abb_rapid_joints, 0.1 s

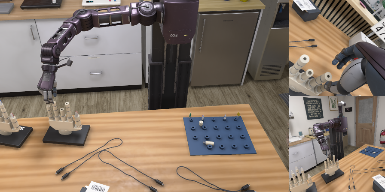R joints 60 89 -67 68 98 -46 -11, 432 -608 1091, 1 -1 -100, 97 -23 1, 35, tips 12 16 105, 20 63 105, 5 63 105, -8 34 52, -18 32 48. Torso joints 793. Base. Camera 1409 -302 1877, -77 7 -63, 9 100 0
MoveAbsJ [60.1,89.1,-67.0,67.6,98.5,-46.0,-11.4], vmax, fine, tool0;
g_MoveTo 34.7;
Set_thumb [12.4,15.6,104.6];
Set_index [19.9,63.0,105.5];
Set_middle [5.3,62.7,105.2];
Set_ring [-8.0,33.9,52.0];
Set_little [-17.7,32.0,48.0];
Set_torso [792.8];
Set_base [0.0,0.0,0.0];

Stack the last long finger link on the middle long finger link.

MoveAbsJ [60.3,89.2,-66.7,67.7,98.2,-46.5,-11.2], vmax, fine, tool0;
g_MoveTo 34.9;
Set_thumb [12.5,15.7,104.6];
Set_index [19.9,62.8,105.5];
Set_ring [-8.0,33.9,54.7];
Set_little [-17.3,31.7,48.8];
